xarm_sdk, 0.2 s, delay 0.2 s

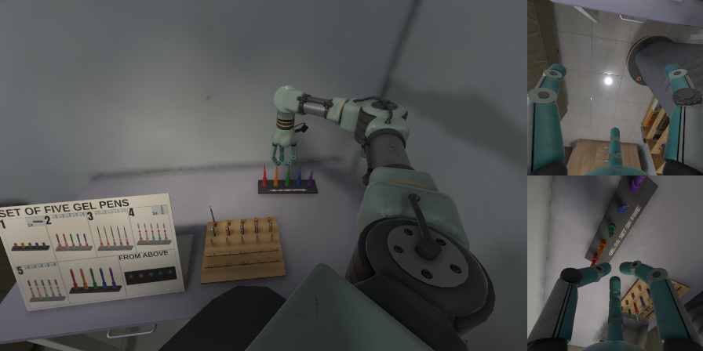R 481 -557 170, 0 1 -100, -72 69 0, 15, tips 0 -15 146, 14 8 146, -13 8 147. L 359 268 370, 0 1 -100, 0 -100 -1, 142, tips 0 82 147, 71 -41 147, -71 -41 147. Base. Head -45 42. Camera 84 -60 667, 52 -52 -67, -71 -71 0
right.set_servo_cartesian([480.7, -557.0, 170.0, 179.9, 0.3, -133.7])
right.set_gripper_position(91)
right.move_thumb(0.0, -15.3, 146.2)
right.move_index(14.1, 8.0, 146.1)
right.move_middle(-13.4, 7.7, 146.7)
left.set_servo_cartesian([358.6, 267.7, 369.9, -179.6, -0.1, -0.3])
left.set_gripper_position(850)
left.move_thumb(0.0, 82.0, 146.6)
left.move_index(71.1, -41.0, 146.5)
left.move_middle(-71.1, -41.0, 146.5)
base.move(0.0, 0.0, 0.0)
head.move(-44.9, 42.1)

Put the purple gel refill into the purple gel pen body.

right.set_servo_cartesian([492.5, -432.9, 172.1, 179.6, 0.3, -132.2])
right.set_gripper_position(95)
right.move_thumb(0.0, -15.0, 146.1)
right.move_index(14.0, 7.9, 146.1)
right.move_middle(-13.5, 7.7, 146.7)
left.set_servo_cartesian([359.2, 268.1, 369.5, -179.7, -0.1, -0.2])
